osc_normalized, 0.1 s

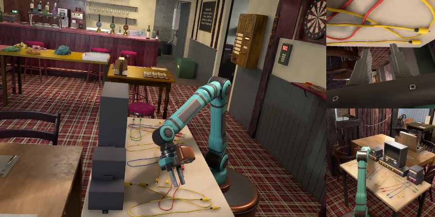R 595 569 75, -23 62 -75, -94 -35 0, 31. Camera 1056 1527 767, -32 -89 -32, -95 30 12

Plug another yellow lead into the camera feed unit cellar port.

[-0.035, 0.018, -0.002, -0.005, -0.005, 0.119, 0.43]
